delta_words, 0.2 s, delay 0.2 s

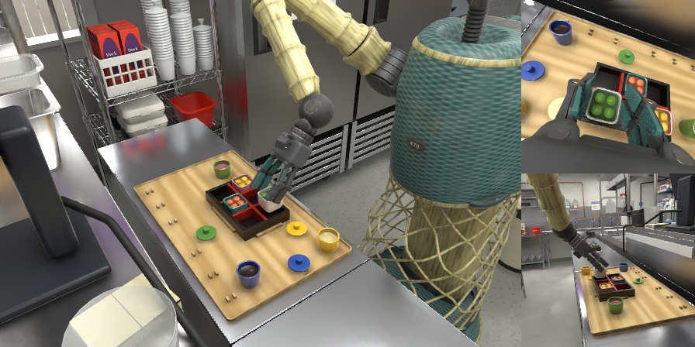R -6 637 838, -55 75 -37, -56 -1 83, 52. Base. Camera 739, -2 57 82, 100 4 0

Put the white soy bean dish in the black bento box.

R left 2 down 12 close 6 B500500500
